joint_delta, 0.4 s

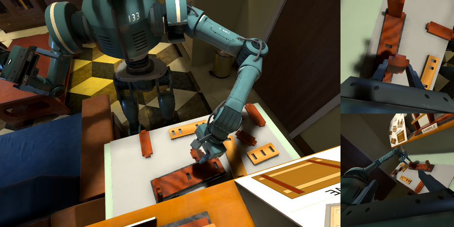R joints 10 37 36 137 -62 88 5, 303 -209 406, 30 93 -22, 84 -36 -41, 110. L joints 68 54 -74 91 -90 73 -40, 509 241 134, 9 -32 -94, -96 -27 0, 49. Torso joints 442. Base. Camera 710 155 705, -57 -1 -82, 8 99 -7

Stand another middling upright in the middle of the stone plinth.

R502502499500501499502500 L455501542430644399363490 T499
